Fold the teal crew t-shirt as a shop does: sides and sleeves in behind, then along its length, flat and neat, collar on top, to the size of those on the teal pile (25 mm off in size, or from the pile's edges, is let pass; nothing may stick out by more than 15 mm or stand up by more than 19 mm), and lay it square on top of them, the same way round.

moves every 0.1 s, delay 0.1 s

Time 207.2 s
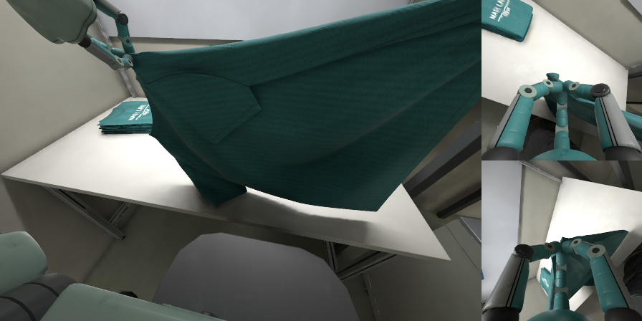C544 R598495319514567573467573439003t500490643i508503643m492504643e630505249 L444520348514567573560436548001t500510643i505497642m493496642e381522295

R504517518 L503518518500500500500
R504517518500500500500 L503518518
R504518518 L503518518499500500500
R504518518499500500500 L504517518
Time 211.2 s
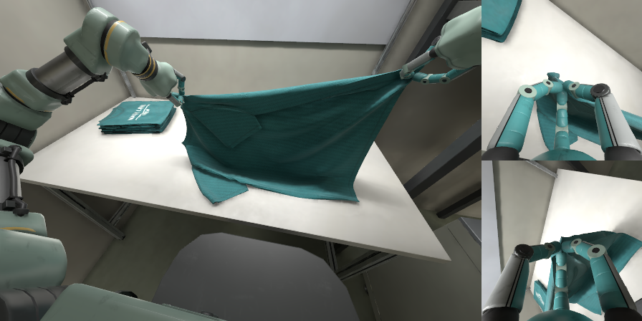C544 R605530355513570570467569436003t500490643i508503643m492504643e633527267 L451555384513571569560439551001t500510643i505497642m493496642e388541310

R498499489 L498499489 B510500500
R497499486 L497500486 B513500500
R497498483 L496499483 B515500500
R496498481 L496499481 B515500500
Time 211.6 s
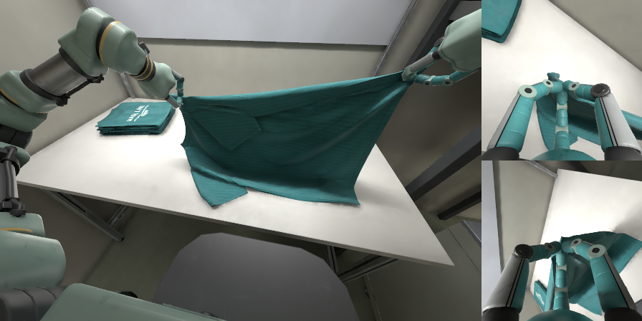C544 R604530351513570570467570436003t500490643i508503643m492504643e634527266 L450555380513571570560438551001t500510643i505497642m493496642e386541309

R497498481 L497498481 B515500500
R497498481 L497498481 B514500500
R497498484 L497498484 B512500500
R498499487 L498499487 B509500500
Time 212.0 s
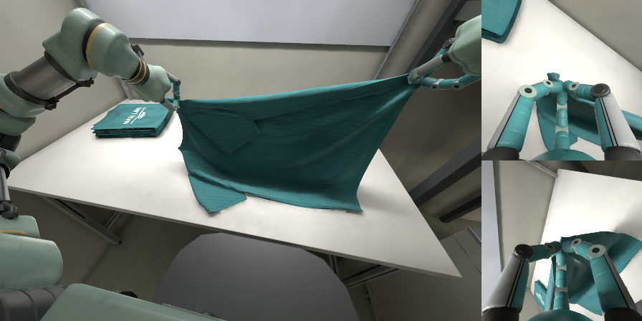C544 R603530345513570570467570436003t500490643i508503643m492504643e636527262 L449555374513571570560438551001t500510643i505497642m493496642e383541305

R498498490 L498498491 B506500500
R499498493
L499498496
hold
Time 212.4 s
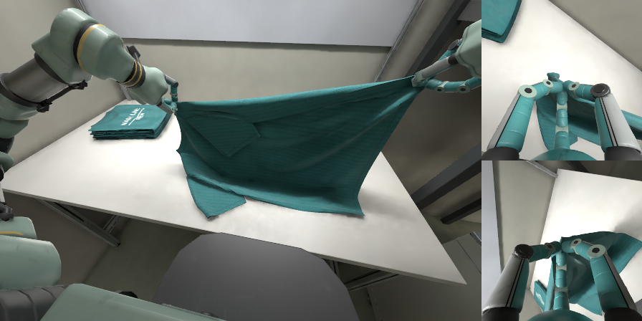C544 R602530342513570570467569436003t500490643i508503643m492504643e636526260 L449555371513571569560439551001t500510643i505497642m493496642e382541304

hold
L500499500
hold
hold
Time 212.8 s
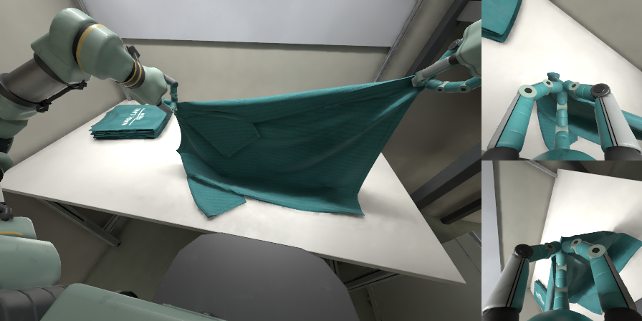C544 R602530343513570570467569436003t500490643i508503643m492504643e636526260 L449555372513571569560439551001t500510643i505497642m493496642e382541304

hold
hold
hold
hold
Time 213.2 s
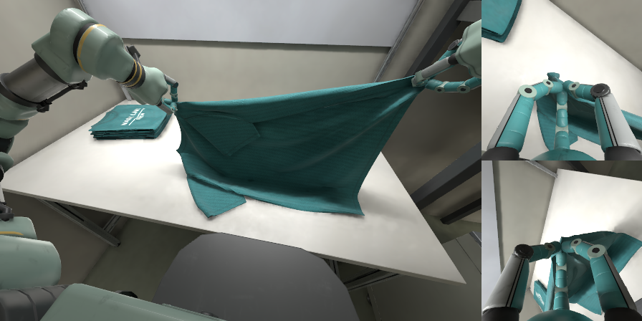C544 R602530343513571570467569436003t500490643i508503643m492504643e636526260 L449555372513571569560439551001t500510643i505497642m493496642e382541304

hold
hold
hold
hold
hold
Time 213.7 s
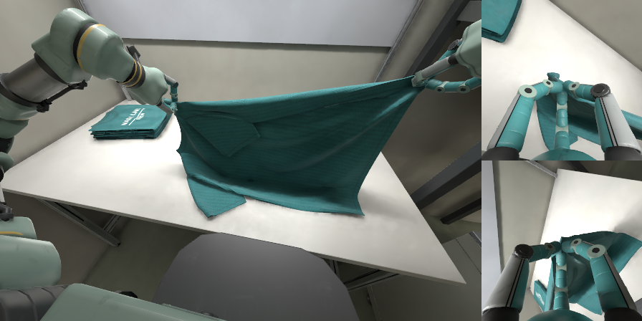C544 R602530343513570570467569436003t500490643i508503643m492504643e636526260 L449555372513571569560439551001t500510643i505497642m493496642e382541304

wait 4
R501501500 L500499499
R502503502 L501499499
R504506505 L503500499
R506509508 L504500500
R509513512 L506501500
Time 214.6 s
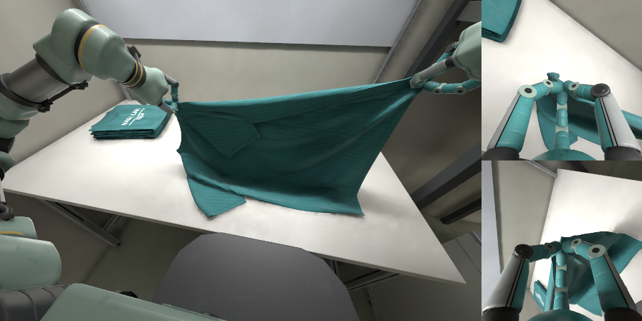C544 R604532345513571570467569436003t500490643i508503643m492504643e637528261 L450555372513571569560439551001t500510643i505497642m493496642e383541305

R512517515 L507502501
R515521519 L508503501
R516525523 L509504502
R517528526 L510504503
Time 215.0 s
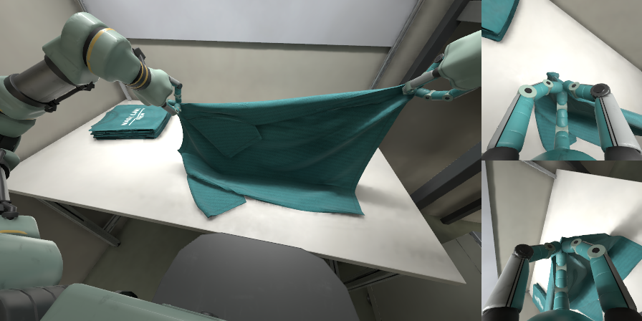C544 R608540352513571570467569436003t500490643i508503643m492504643e637533262 L452557373513571569560439551001t500510643i505497642m493496642e384541306

R517531529 L511505504
R517532530 L511505505
R516532530 L511506505
R514532530 L511506505
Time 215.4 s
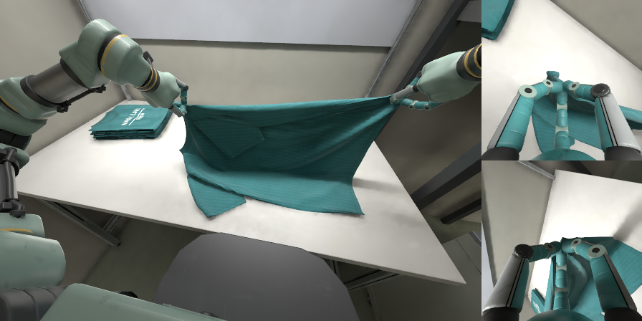C544 R614551362513571569467569436002t500490643i508503643m492504643e637539266 L456559375513571569560439551001t500510643i505497642m493496642e387542309

R512532531 L510506505
R510532532 L510506505
R509532532 L510506506
R508532532 L509506506
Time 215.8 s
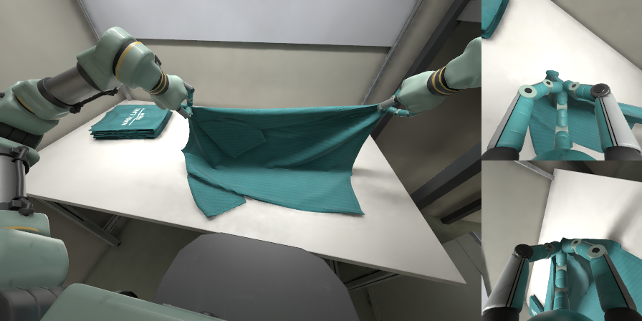C544 R617562373513571569467569436002t500490643i508503643m492504643e635546271 L459561377513571569560439551001t500510643i505497642m493496642e390543312

R508532532 L509507507
R507532533 L509507507
R507533533 L509508508
R507533533 L508508508
